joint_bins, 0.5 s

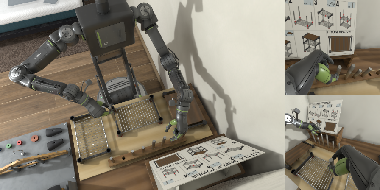R joints 59 70 -64 123 71 -41 64, 452 -154 243, -5 64 -77, 100 8 0, 2, tips 15 35 124, 16 60 125, 7 44 63, -10 41 56, -22 42 51. L joints 54 11 -22 61 45 -62 30, 696 86 206, 5 -63 -78, -100 -7 0, 21, tips 15 -22 124, 15 -72 126, 6 -43 74, -10 -40 66, -21 -39 59. Torso joints 456. Base. Camera 922 -155 1208, -44 18 -88, 39 92 -1

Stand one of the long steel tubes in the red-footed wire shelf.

116 154 127 157 183 140 57 1 128 128 128 128 128 128 128 128 128 128 129 127 128 128 128 128 128 128 127 128 128 128 56 128 128 128 128 128 128 128 128 128 128 128 128 128 128 128 128 128 128 128
